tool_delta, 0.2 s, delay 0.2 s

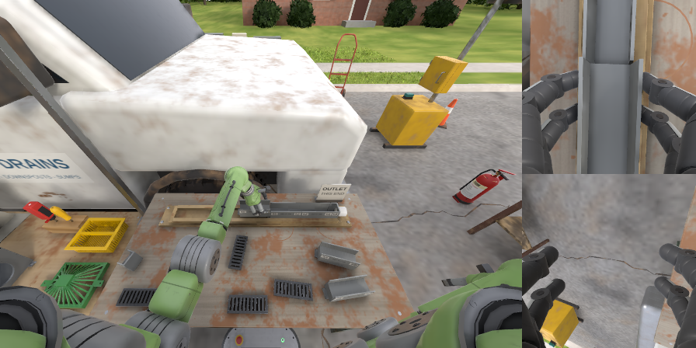R 640 614 123, 42 89 16, -91 42 5, 95, tips 19 -55 147, 18 56 147, -18 56 147, -18 -55 147. L 6 706 485, 40 91 11, 1 11 -99, 49, tips 18 33 145, 18 -32 146, -18 -32 146, -18 33 146. Base. Head 0 45. Camera 1655, 0 71 71, 100 0 0

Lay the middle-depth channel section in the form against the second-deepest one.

R500500500500500500501t500499500i500500500m500500500r500500500 L498505508498500499485t500463484i500554469m500555468r500445468 B500500500 E501500
